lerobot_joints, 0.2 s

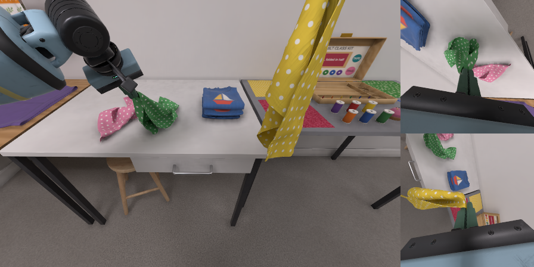R joints 163 38 -66 87 88 -100 -42, 539 -203 1271, 73 17 -66, 67 1 75, 2. L joints 136 37 -79 92 71 -88 -96, 663 203 978, 56 1 -83, -42 86 -27, 2. Torso joints 266. Base. Head 0 40. Camera 239 0 1177, 77 0 -64, 0 -100 0
{"right_j1.pos": 163.4, "right_j2.pos": 37.7, "right_j3.pos": -66.3, "right_j4.pos": 87.3, "right_j5.pos": 87.6, "right_j6.pos": -99.5, "right_j7.pos": -42.3, "right_grip.pos": 2, "left_j1.pos": 135.7, "left_j2.pos": 37.2, "left_j3.pos": -78.9, "left_j4.pos": 92.0, "left_j5.pos": 70.8, "left_j6.pos": -87.7, "left_j7.pos": -96.3, "left_grip.pos": 2, "t1.pos": 266.2, "forward.pos": 0.0, "left.pos": 0.0, "turn_left.pos": 0.0, "pan.pos": 0.0, "tilt.pos": 39.9}

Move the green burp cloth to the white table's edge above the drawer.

{"right_j1.pos": 163.2, "right_j2.pos": 37.7, "right_j3.pos": -66.4, "right_j4.pos": 87.1, "right_j5.pos": 87.5, "right_j6.pos": -99.3, "right_j7.pos": -42.5, "right_grip.pos": 0, "left_j1.pos": 135.6, "left_j2.pos": 36.8, "left_j3.pos": -79.0, "left_j4.pos": 91.4, "left_j5.pos": 70.7, "left_j6.pos": -87.6, "left_j7.pos": -96.5, "left_grip.pos": 0, "t1.pos": 266.1, "forward.pos": -13.5, "left.pos": 3.7, "turn_left.pos": 0.0, "pan.pos": 0.0, "tilt.pos": 39.8}
